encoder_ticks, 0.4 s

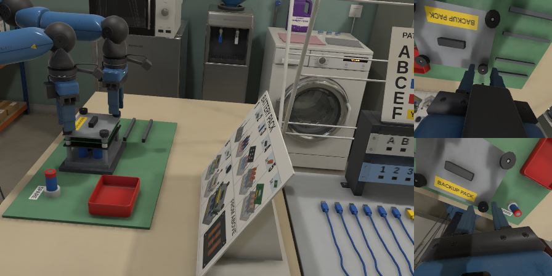R joints -21 11 90 0 -101 165, 473 -64 944, 0 0 -100, 59 -81 0, 38. L joints -16 26 68 0 -94 -165, 570 74 944, 0 0 -100, 2 100 0, 38. Torso joints 830. Base. Camera 863 -1061 1414, -2 90 -43, 100 5 7
1807,2169,3074,2047,900,3926,38,1866,2342,2820,2050,980,172,38,830,0,0,2048

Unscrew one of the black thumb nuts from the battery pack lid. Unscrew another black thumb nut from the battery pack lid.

1807,2166,3047,2047,931,3926,38,1866,2344,2787,2050,1013,172,38,830,0,0,2048
